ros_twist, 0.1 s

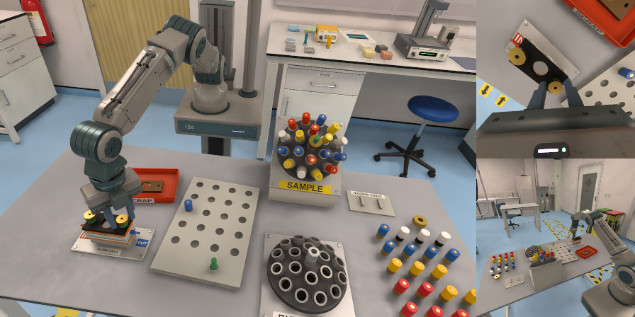R 711 -103 101, 0 0 -100, -71 70 0, 34. Camera 1119 184 653, -77 -4 -63, -9 99 5

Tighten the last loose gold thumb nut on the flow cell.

twist: {linear: {x: -0.003, y: -0.001, z: -0.004}, angular: {x: -0.05, y: 0.00, z: 2.18}}
gripper: {position: 0.034}
